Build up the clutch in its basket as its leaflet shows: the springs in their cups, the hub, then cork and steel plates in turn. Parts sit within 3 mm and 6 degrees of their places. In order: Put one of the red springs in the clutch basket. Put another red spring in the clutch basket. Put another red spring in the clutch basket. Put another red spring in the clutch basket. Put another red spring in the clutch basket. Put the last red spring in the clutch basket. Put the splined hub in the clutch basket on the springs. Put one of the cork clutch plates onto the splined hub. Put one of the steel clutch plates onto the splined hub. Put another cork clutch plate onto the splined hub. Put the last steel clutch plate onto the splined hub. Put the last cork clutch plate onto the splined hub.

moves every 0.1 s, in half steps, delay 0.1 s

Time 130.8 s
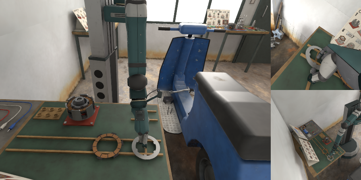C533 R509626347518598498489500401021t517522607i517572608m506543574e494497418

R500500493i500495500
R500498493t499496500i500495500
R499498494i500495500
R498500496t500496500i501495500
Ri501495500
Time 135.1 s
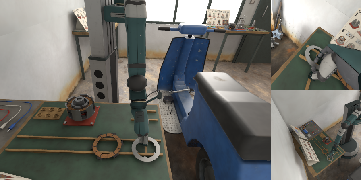C533 R509625345518598498489500401008t517525607i519552607m506544567e494497418

Rt499494500i499505500
Rt499492500i498519500m500500502
Rt500496499i497521500
Rt501502499m500501503
R500500500t501507499i499503500m500499505
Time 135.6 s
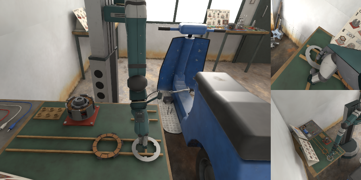C533 R509625345518598498489500401026t516518607i517573607m506544569e494497418

Ri500497501
hold
Rm500500501
hold
R500498500t500502500i500498500
R500488500t500499500i500498499
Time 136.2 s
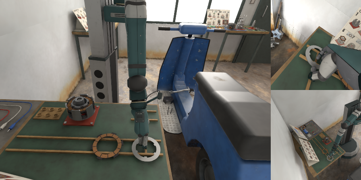C533 R509625345518598498489500401017t517524606i517569608m506543574e494497418

R500478500t500502500i501496499m500500498
R500476500t500504499i501494498m500500497
R500478500t501506498i501494498m500500497
R500486500t501500500i500501501m500500502
Ri499504502m500500502
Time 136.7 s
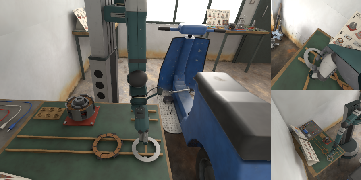C533 R509620345518598498489500401009t517529605i518563606m506543571e494492418

Rm500500502
Rm500500501
Rt499500501
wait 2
R503500502t500497500i500504500
R504500505
R504500505
